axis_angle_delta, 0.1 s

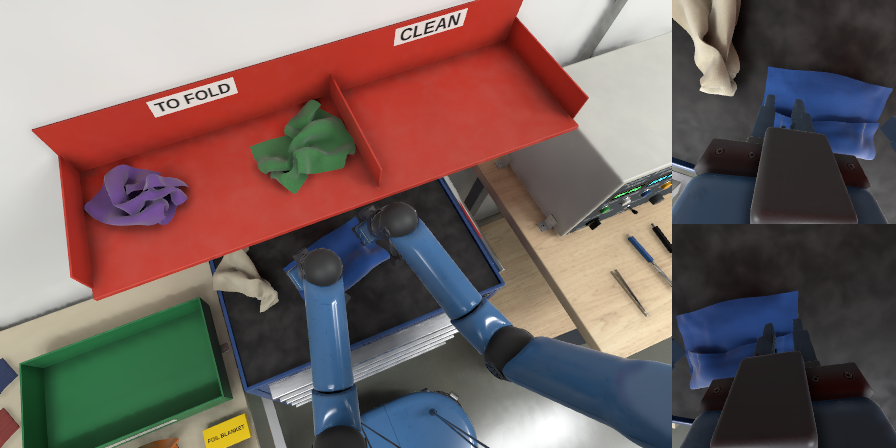R 630 -48 74, 44 12 -89, 28 -96 0, 26. L 581 125 75, 39 11 -91, 27 -96 0, 26. Base. Camera 238 157 991, 42 -14 -90, -37 -93 -2

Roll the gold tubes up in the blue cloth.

right position: 0.4 0.1 -0.2
left position: 0.4 0.1 -0.2
